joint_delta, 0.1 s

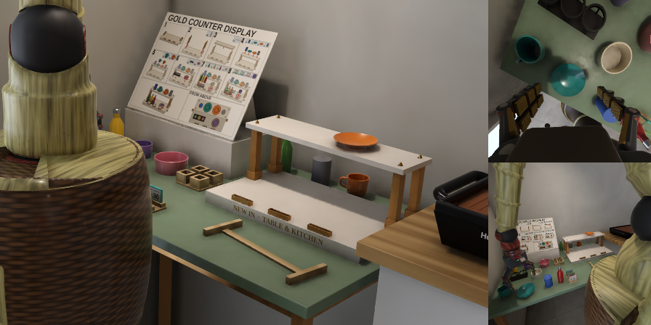R joints -36 22 38 93 -1 27 18, 458 307 56, 0 -2 -100, 33 -95 1, 116. Torso joints 263. Base. Camera -961 -854 635, 85 41 -32, 45 -89 5

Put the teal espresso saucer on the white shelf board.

R500515507491510482490500 B500500500
